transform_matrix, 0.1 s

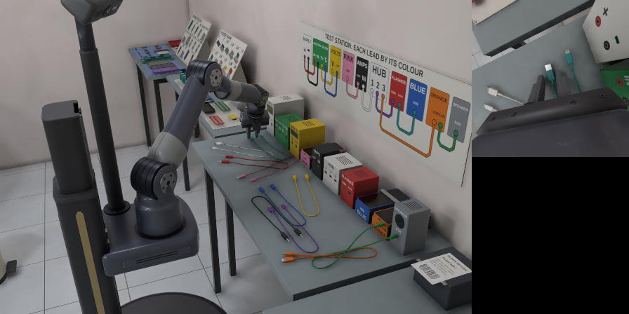R 534 417 826, 4 41 -91, 99 -11 0, 24. Base. Camera -89 -1303 1638, 27 85 -45, 95 -32 -4
matrix: 0.097 0.994 0.042 0.534 0.905 -0.106 0.411 0.417 0.413 -0.002 -0.911 0.826; gripper: 0.024
base: 0.000 0.000 0.000

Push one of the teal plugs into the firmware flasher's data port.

matrix: 0.091 0.995 0.041 0.534 0.906 -0.100 0.412 0.417 0.414 0.000 -0.910 0.815
base: 0.000 0.000 0.001
